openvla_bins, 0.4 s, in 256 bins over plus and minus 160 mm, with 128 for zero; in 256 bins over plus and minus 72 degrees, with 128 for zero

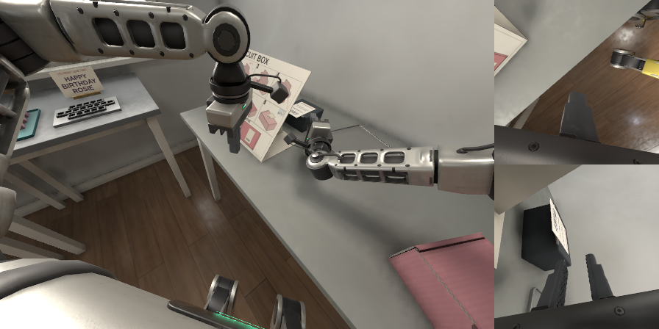R 221 -150 566, 14 -73 67, 0 -67 -74, 26. L -29 -41 384, -1 67 74, -33 70 -64, 0. Base. Head 15 48. Camera 422, 0 -68 -74

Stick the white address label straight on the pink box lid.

113 119 163 128 129 129 60 128 128 128 128 128 128 0 128 128 128 128 128
